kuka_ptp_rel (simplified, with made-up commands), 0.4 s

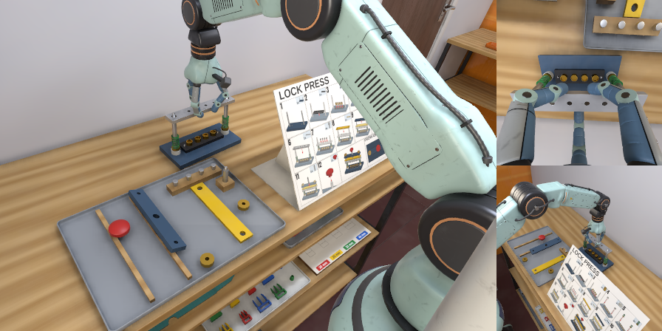R joints 0 50 58 -1 66 -63, 651 0 138, 1 -2 -100, 44 90 -1, 42, tips 0 -28 146, 22 11 146, -30 17 147. Torso joints 309. Base. Camera -29 428 612, 57 -52 -64, -61 -79 9

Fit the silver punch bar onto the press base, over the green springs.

PTP_REL {A1 0.01, A2 0.66, A3 0.43, A4 0.00, A5 -1.09, A6 0.01}
GRIP(27.0)
